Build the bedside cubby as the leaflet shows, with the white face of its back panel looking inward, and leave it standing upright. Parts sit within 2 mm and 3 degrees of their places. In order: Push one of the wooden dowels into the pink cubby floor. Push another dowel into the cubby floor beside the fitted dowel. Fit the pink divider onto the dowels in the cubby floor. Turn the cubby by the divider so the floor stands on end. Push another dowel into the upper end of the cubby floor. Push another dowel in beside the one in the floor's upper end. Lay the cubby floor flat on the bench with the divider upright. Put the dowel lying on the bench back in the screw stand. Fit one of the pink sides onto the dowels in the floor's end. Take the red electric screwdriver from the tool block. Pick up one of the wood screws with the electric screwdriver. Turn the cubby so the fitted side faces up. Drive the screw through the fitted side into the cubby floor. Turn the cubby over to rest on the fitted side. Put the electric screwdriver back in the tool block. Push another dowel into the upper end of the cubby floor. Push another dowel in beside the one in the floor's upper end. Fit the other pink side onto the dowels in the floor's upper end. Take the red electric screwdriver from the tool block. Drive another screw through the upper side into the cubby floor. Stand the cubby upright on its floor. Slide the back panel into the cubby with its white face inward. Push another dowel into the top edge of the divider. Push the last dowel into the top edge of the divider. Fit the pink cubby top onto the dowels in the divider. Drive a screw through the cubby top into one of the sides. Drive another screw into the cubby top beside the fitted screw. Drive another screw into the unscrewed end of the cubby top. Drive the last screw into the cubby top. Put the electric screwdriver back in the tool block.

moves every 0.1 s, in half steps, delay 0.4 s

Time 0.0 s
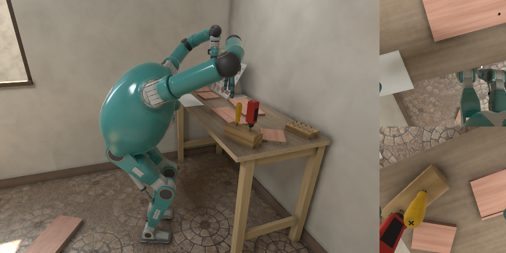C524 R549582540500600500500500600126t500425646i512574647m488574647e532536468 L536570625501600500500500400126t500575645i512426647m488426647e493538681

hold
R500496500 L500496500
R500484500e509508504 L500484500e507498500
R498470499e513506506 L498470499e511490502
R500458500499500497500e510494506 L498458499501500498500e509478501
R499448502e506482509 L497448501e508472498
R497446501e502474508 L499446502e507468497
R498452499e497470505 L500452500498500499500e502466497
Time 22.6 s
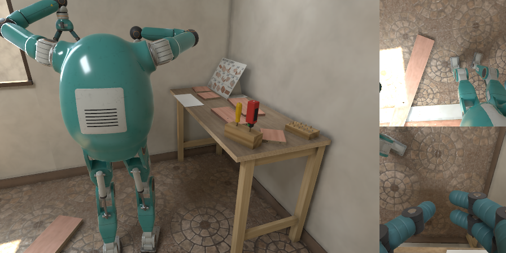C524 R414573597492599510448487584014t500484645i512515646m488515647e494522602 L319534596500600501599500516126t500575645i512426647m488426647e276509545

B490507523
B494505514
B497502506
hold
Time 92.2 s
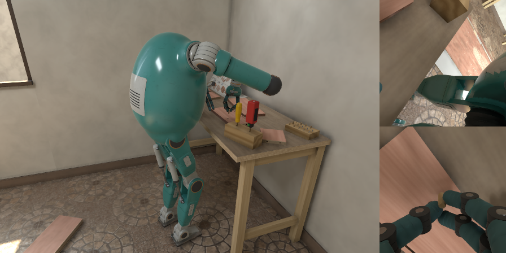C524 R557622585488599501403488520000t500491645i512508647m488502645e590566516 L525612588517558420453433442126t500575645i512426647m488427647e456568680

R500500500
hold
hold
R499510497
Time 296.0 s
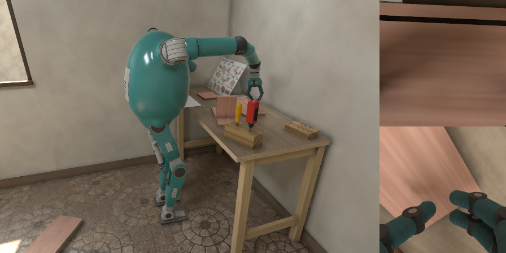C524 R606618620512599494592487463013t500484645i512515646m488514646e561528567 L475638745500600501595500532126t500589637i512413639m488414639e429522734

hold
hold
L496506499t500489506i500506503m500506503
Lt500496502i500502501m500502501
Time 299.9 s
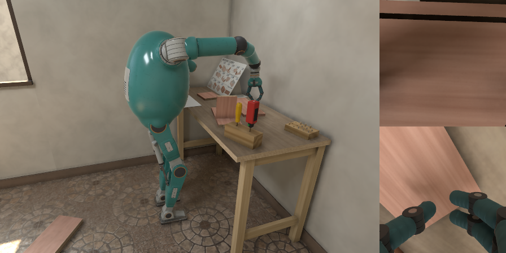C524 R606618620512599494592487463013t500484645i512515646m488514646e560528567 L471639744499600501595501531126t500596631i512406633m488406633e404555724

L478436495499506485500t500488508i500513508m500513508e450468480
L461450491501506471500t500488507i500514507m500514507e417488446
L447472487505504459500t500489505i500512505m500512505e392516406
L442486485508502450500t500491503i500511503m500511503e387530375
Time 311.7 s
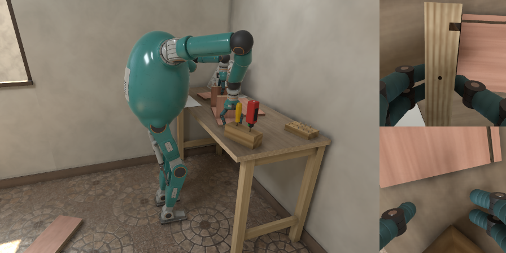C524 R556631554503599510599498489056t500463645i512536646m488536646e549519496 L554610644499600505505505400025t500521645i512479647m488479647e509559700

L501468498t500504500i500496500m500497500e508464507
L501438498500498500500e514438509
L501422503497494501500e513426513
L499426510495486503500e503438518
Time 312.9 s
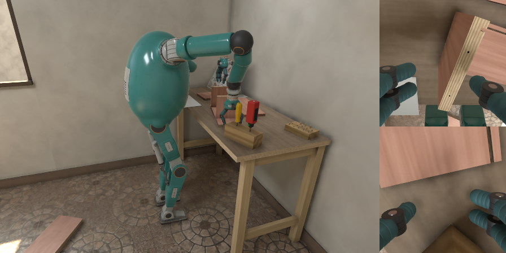C524 R556631554503599510599498489056t500463645i512536646m488536646e549519496 L553592654491599488544493410055t500537645i512464647m488465647e504545711

L496566507488450517500
L498574499488450517500
L499582491490452518500
L498582487490454518500
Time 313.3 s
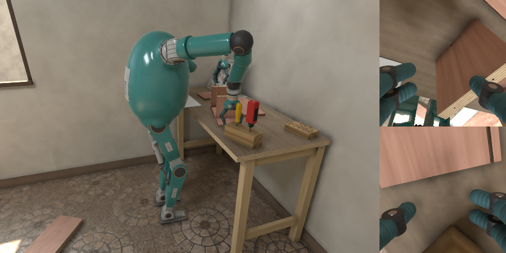C524 R556631554503599510599498489056t500463645i512536646m488536646e549519496 L553598660488596475572491431055t500537645i512464647m488465647e498552716

L496576486491458516500
L495566488494464513500
L499552491495472509500
L499538491496478507500
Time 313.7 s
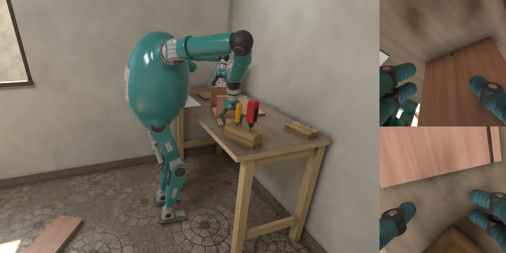C524 R556631554503599510599498489056t500463645i512536646m488536646e549519496 L552617658486591460594500467055t500537645i512464647m488465647e494562715

L499520496
L500506500
L500500500500500500500
hold
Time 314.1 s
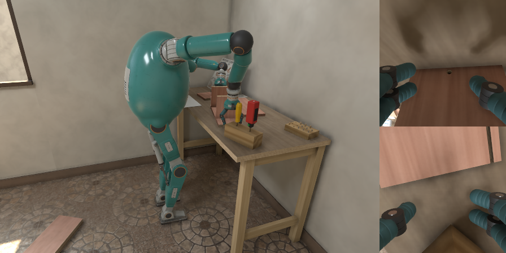C524 R556631554503599510599498489056t500463645i512536646m488536646e549519496 L552629656489588453599507489055t500537645i512464647m488465647e491569714

hold
R499512510501498498500 L503516490500502500500
R498524518501496496500 L504530482499506497500
R500524521 L503528478
R500512521 L504516480500502500500
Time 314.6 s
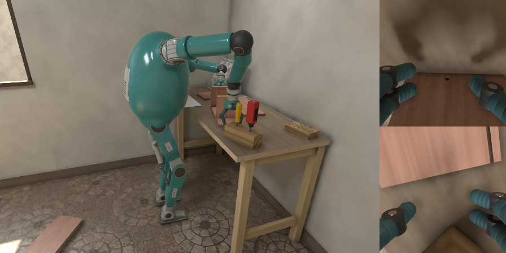C524 R556631554503599510599498489056t500463645i512536646m488536646e549519496 L552630656489588453599508490055t500537645i512464647m488465647e490570713

R499504515 L502506488
hold
R500500500
hold
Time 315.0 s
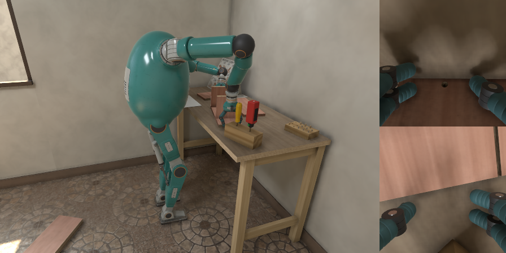C524 R556636559505599511599496490056t500463645i512536646m488536646e552523500 L553635651488587453599507487055t500537645i512464647m488465647e492573710

L500500500
R499500504500498500500 L501500492
R500500506 L501500485
R501500509 L502500482
R501500511 L502500482
R499500515500500500500 L501500477
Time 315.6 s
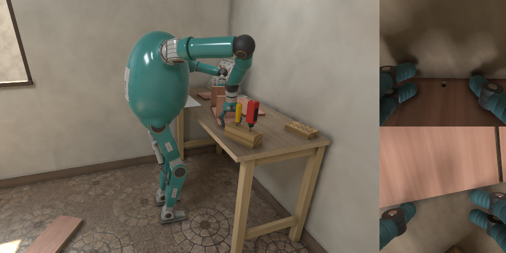C524 R556636560505599511600496491056t500463645i512536646m488536646e552523501 L553635650488587453599507488055t500537645i512464647m488465647e493573709

R501500517 L499500472
R502500520i500500501 L497500470t500502501
R501500523 L498500466
L498500466t500503501
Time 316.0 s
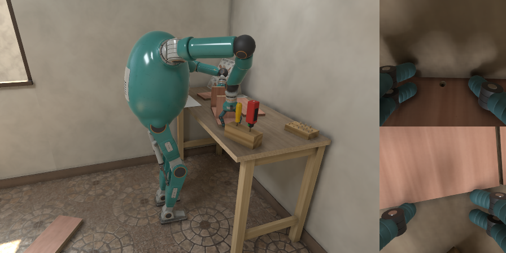C524 R556636560505599510600496491056t500463645i512536646m488536646e553523502 L553635649488588454599507489054t500536645i512464647m488465647e494573709

Lt500504501
Lt500505501
Rt500498501
Ri500499501 Lt500506501
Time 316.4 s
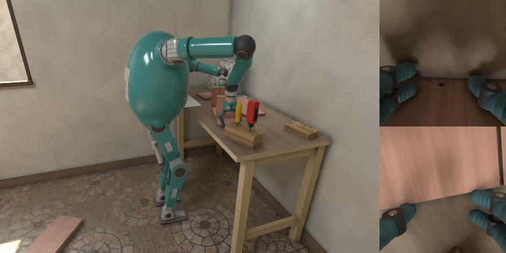C524 R555636560505600508599496491055t500464645i512536646m488536646e553524503 L554635648489589455599507490053t500535645i512464647m488464647e494573708

hold
Lt500506502
Ri500499501 Lt500507502
R503500524
Rt500498500
Lt500508501
Rt500498500
hold
R501500528 L497500465m500499500
R502500532 L498500460t500508501
R503500537 L498500455
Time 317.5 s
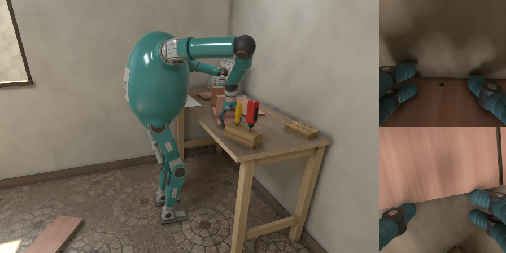C524 R556636560505600508599496490056t500463646i512536647m488536646e553524503 L554635648490589455599507490054t500536645i512464647m488465646e494573708

R502500540 L498500453t500509502m500498501
R502500540 L498500453
hold
L496502453t500510502
hold
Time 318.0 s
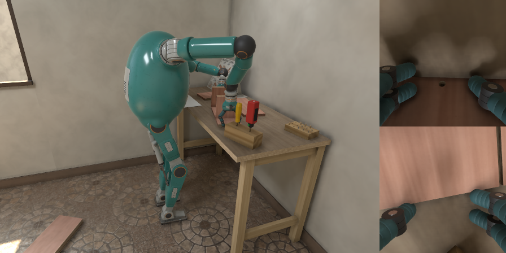C524 R555636561505600507599496490055t500463645i512536646m488536646e554524504 L554635647490589456599507491054t500536645i512464647m488464646e494573708

Rt500497500 Lt500511502
hold
Lt500512501
Rt500497501
Lt500513501
hold
Rt500496501i500499501
hold
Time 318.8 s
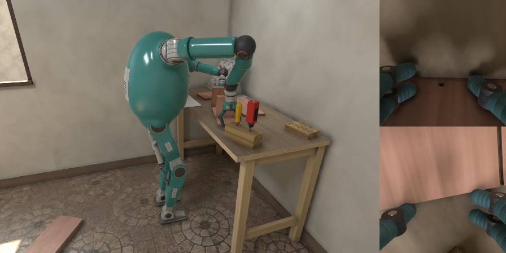C524 R555636561505600507599496490055t500464645i512536647m488536646e554524504 L554635648490589456599507491054t500536645i512464647m488465646e494573708

Lt500512501m500497501
hold
hold
Lm500496501
Rt500495500i500498501 Lt500511501
Lm500495501
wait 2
Rt500495501 Lt500511501m500495501
hold
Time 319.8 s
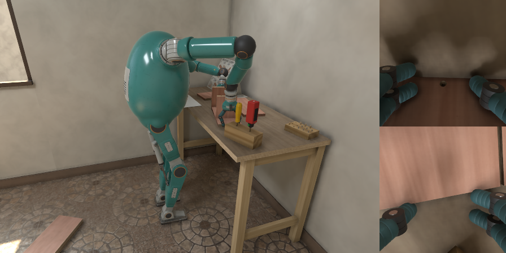C524 R556636561505600507599496490055t500464645i512536647m488536646e554524504 L554635648490589456599507490055t500537645i512464647m488466646e494573708

Lt500510502m500494502
hold
hold
hold
Lt500511501m500494501
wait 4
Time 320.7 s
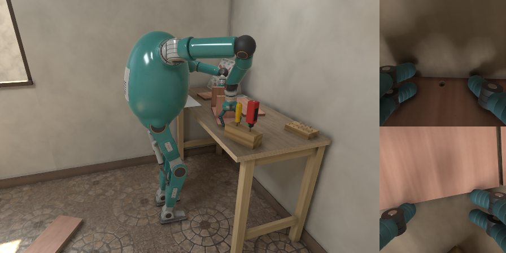C524 R556636561505600507599496490056t500463646i512536647m488536646e554524504 L554635648489589456599507490054t500536645i512464647m488464647e495573708

hold
Lt500512501
Ri500500501
Lm500494501
hold
Rt500495500
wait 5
Ri500501500
Lt500513502
hold
Rt500495501
Ri500500501
Lm500493501
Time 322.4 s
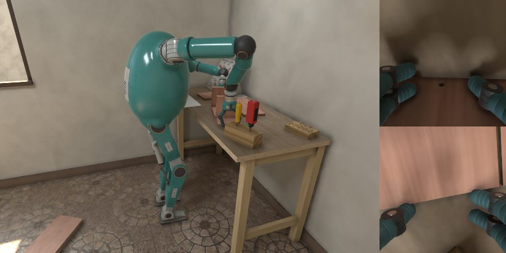C524 R555636561505600507599496490056t500463645i512536646m488536646e554524504 L554635648489589456599507490054t500536645i512464647m488464647e495573708

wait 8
Ri500500502 Lm500492501
Lt500513501
hold
hold
hold
Lt500513501
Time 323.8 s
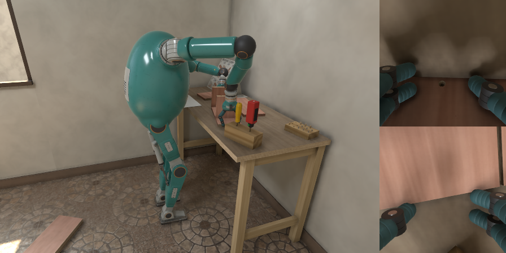C524 R556636561505600507599496490056t500463646i512536647m488536646e554524504 L554635648490589456599507491054t500536645i512464647m488464647e495573708

Ri500501501
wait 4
Ri500501500
hold
hold
hold
Ri500501501
Lm500492501
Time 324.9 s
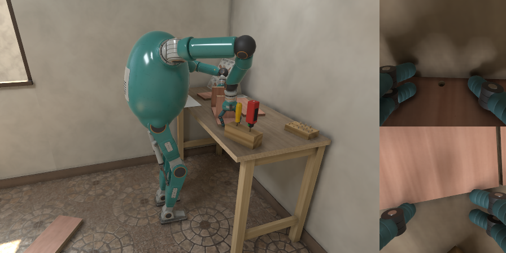C524 R555636561505600507599496490056t500463646i512536646m488536646e554524504 L554635648489589456599507491054t500536645i512464647m488464646e495573708

Rt500496500
hold
L496500454
R503490524506498500500 L495496469494506500500
R502480507504498499500 L498488487496504499500
R511470493503500499500 L503478509t500510501
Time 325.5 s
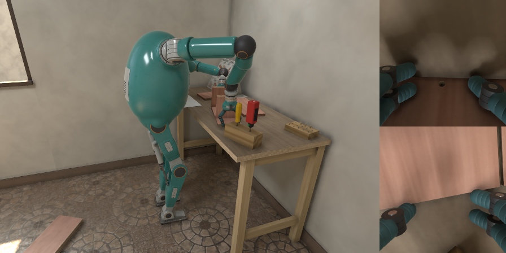C524 R555636561505600507599496490056t500463645i512536646m488536646e554524504 L554635647489589456599507491054t500536645i512464647m488464646e495573708

R525466481500500500500e484464484 L510470528501506496500t500490499i500507499m500509499
R553470473497502501500t500507500i500495499m500495500 L525456540506516494500t500468493i500519496m500524496
R583470483t500502500i500499499m500500501 L546432534509530490500t500452483i500531491m500537490
R600470490499504502500t500506499i500495499m500497500 L557414519510540489500t500504501i500494501m500499500
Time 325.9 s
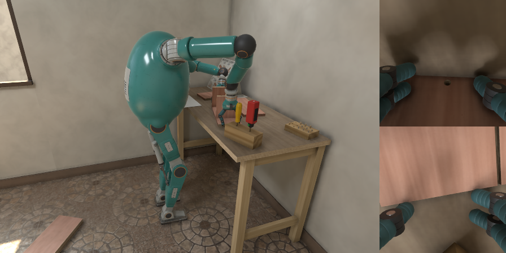C524 R557631559505600507599495490060t500460645i512537647m488536646e553521502 L554632649490589456599506490068t500546646i512464647m488457647e494571709

R605472494t500499500i500501500m500502500 L556410501511544487500t500521506i500483504m500485503
R604474496500504500500t500499500 L547412486511548487500
R604474498t500499500e515502526 L536414472513550487500m500491501
R601476499500504500500e519506531 L526418458511548487500t500504500
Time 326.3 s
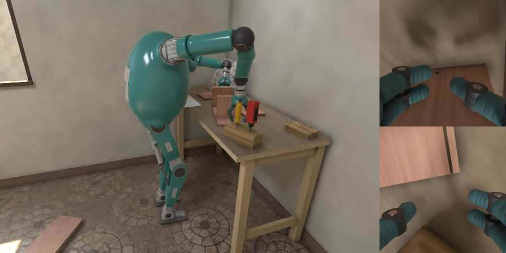C524 R576624556505600506599496488053t500464645i512534646m488534647e551515501 L564616655488593465594500467022t500518642i512479644m488478644e501561708

R599476499m500501500e519512531 L517422449511548487500
R589482499500502500500e519518531 L505428439511550487500
R578480500501504498500 L499424430509550486500
R559486498 L493428424508550488500
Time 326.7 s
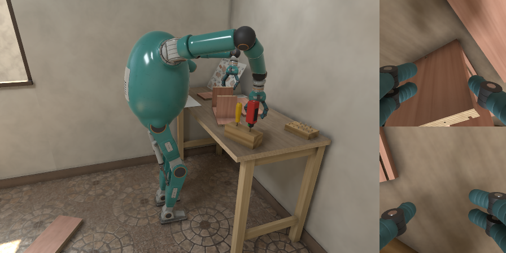C524 R596619556505600506599496486055t500463645i512535647m488535647e554516506 L571599649487596476579495438055t500537646i512465647m488464647e513548700

R544490500501502498500 L491432419510550489500
R527494500 L489434418510548489500e525438443
L487436418508546488500e520436445
L484442425506542487500e515448448
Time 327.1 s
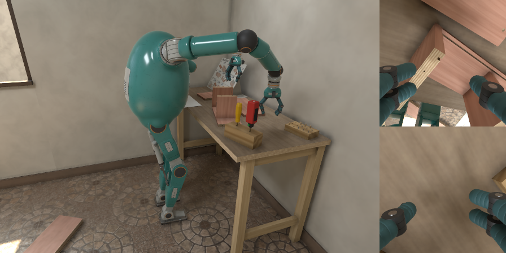C524 R613615555505600506599496483055t500463645i512535647m488536647e558520512 L571583635490599488549494413056t500537646i512465647m488464647e520538690

L485452436505536491500e509454452
L491460451504528493500e504450461
L493472462504520495500e501462471
L497486478501512496500
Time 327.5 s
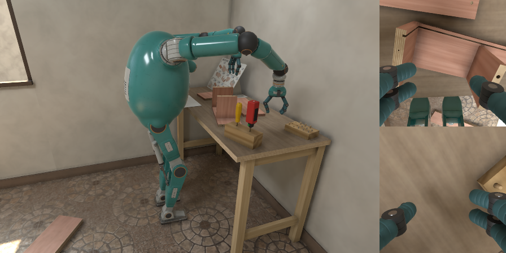C524 R616614555506600506598496483055t500463645i512535647m488536647e558521514 L567567616498600498512498401056t500537646i512465647m488464647e525525678

L499494491
hold
hold
hold
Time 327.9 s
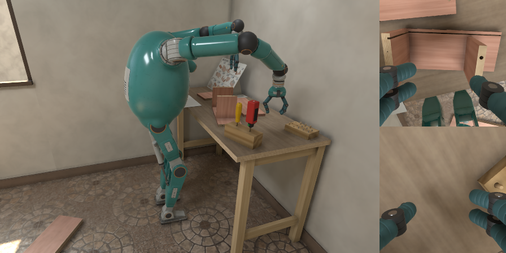C524 R616614555506600506598496483055t500463645i512535647m488536647e558521514 L566562609501600501499501400056t500537646i512465647m488464647e525517671

B501498494
B503494483
B506490469
B509485456
R503504497 B512481445
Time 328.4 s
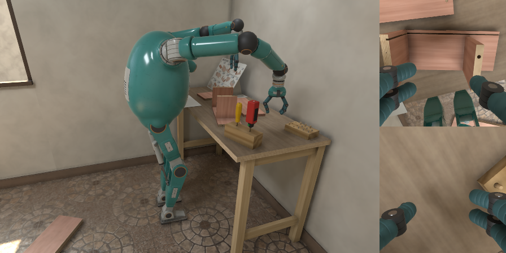C524 R616614555506600506598496483055t500463645i512535647m488536647e558521513 L566562609502600500499500400056t500537646i512465647m488464647e526517670

B513478436
B514476430
B514475427
B514475427
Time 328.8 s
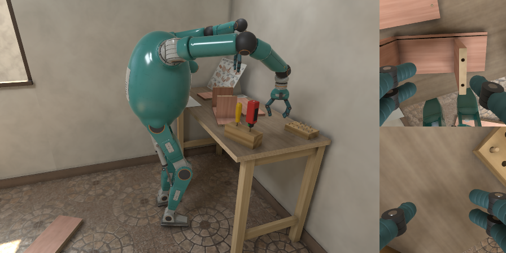C524 R615614530507600505595495470055t500463645i512535647m488536647e552521497 L572562590502600500486500401056t500537646i512465647m488464647e540517657

L500500500 B514475430
B513477435
B511480443
B509484453
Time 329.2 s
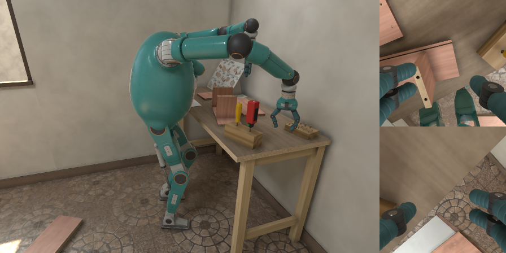C524 R606615489508600504586495450055t500463645i512535647m488536647e537521470 L577562556501600500464500407056t500537646i512465647m488464647e560517629

B507489465
B505494478
hold
hold
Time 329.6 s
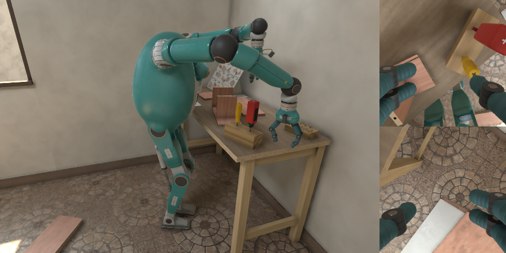C524 R593615460508600503577496437055t500463645i512535647m488536647e520521451 L576562531501600500450500414056t500537646i512465647m488464647e571517603

hold
hold
hold
hold
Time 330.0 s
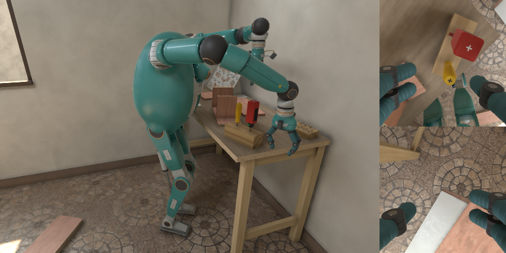C524 R588615451508600502574496433055t500463645i512535647m488536647e516521448 L574562523501600499445500416056t500537646i512465647m488464647e573517598

hold
L499504498500502500500i500499500m500499500
L497524482500514500500t500504500i500495500m500496500
L495546466500528500500
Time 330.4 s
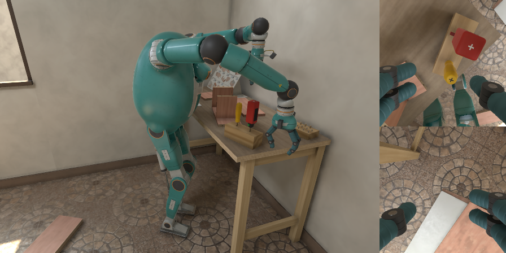C524 R588615451508600502574496433055t500463645i512535647m488536647e517521448 L574562523501600499445500416056t500537646i512465647m488464647e573517598

L495554458500532500500
L496552460500532500500
L496544468500526500500
L496532476500520500500
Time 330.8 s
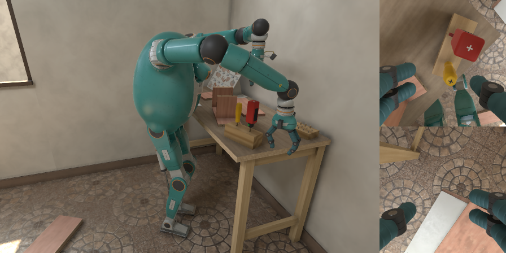C524 R588615451508600502574496433055t500463645i512535647m488536647e517521448 L574566521501600499439500421060t500539646i512462647m488462647e572520594

L499516488
hold
L500500500
hold
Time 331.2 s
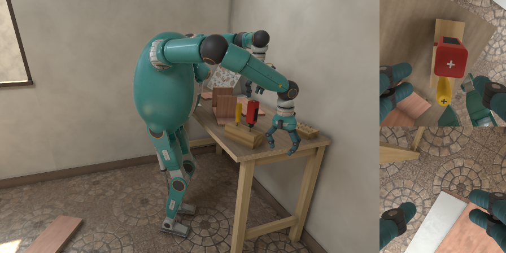C524 R588615451508600502574496433055t500463645i512535647m488536647e517521448 L573576513501600500424500435064t500541646i512460647m488461647e569525587

hold
L499516496499502502500t500499500i500501500m500501500
L498532494499504504500t500486498i500510499m500510499
L499536496t500497500i500503500m500503500
L499530498t500487498i500511499m500511499
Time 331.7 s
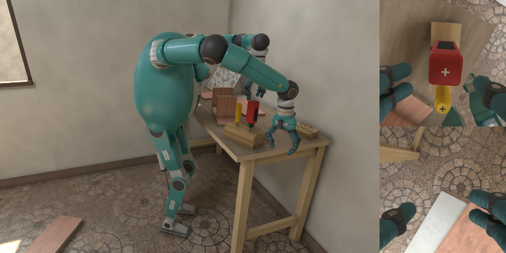C524 R588615451508600502574496433055t500463645i512535647m488536647e517521448 L573577512501600499422500438064t500541646i512460647m488461647e569525587

L498536501t500503500i500499500m500499500
L498546501i500499500
L500562500
L500576500t500502501
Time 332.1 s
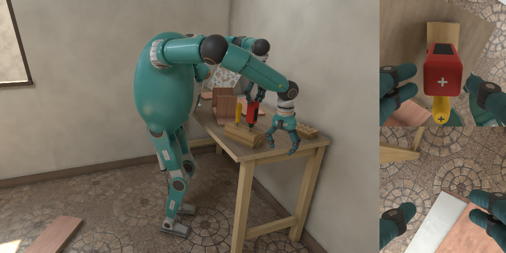C524 R588615451508600502574496433055t500463645i512535647m488536647e517521448 L573585511499600499421499439046t500531645i512468646m488468646e569529586

L500570500
L498550501
L500526500
L500508500
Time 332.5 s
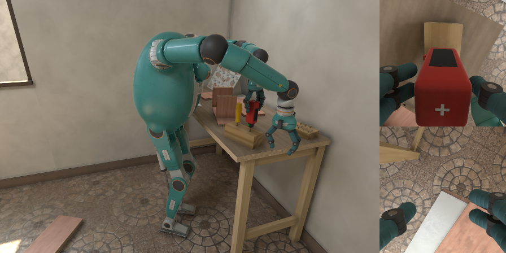C524 R588615451508600502574496433055t500463645i512535647m488536647e517521448 L572598511499600499421499439053t500536645i512466647m488465646e569537586

hold
hold
hold
Lt500491500i500508500m500508501
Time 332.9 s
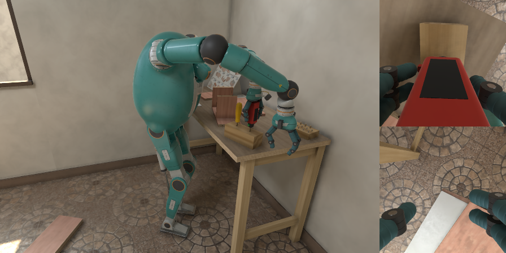C524 R588615451508600502574496433055t500463645i512535647m488536647e517521448 L572604511499600499421499439053t500536646i512465647m488465646e568540586

Lt500488500i500512500m500511501
Lt500488500i500512500m500512500
Lt500495498i500503499m500503499
Lt500477491i500516495m500516495
Lt500460479i500530488m500529488
Lt500454471i500537483m500537483
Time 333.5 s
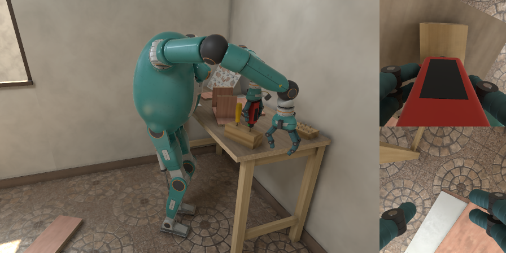C524 R588615451508600502574496433055t500463645i512535647m488536647e517521448 L572604511499600499421499439039t500528646i512472647m488472647e568540586

Lt500456472
Lt500455472i500540482m500539482
Li500540481
hold
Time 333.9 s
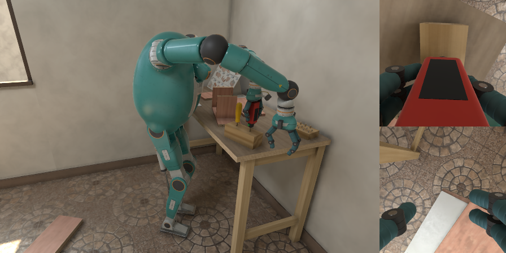C524 R588615451508600502574496433055t500463645i512535647m488536647e517521448 L572605511499600499421499439035t500525645i512473646m488473647e568541586

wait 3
L500496500
hold
hold
L500462500
L500428500
L500414500
L500418500
L502430499
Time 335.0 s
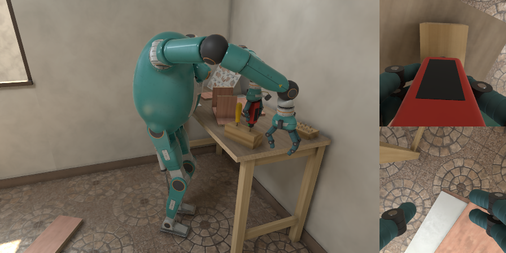C524 R588615451508600502574496433055t500463645i512535647m488536647e517521448 L572602511499600499421499439035t500525644i512473646m488473646e569539586

L502448501
L501472502
hold
hold
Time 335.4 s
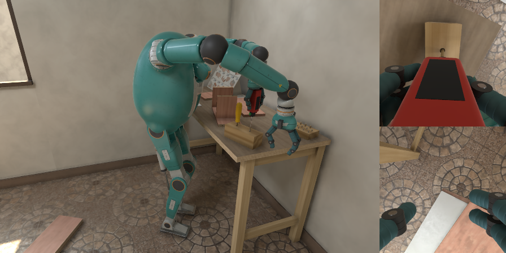C524 R588615451508600502574496433055t500463645i512535647m488536647e517521448 L572586511499600499421499439035t500525644i512473646m488473646e569529587

hold
hold
hold
L500500500
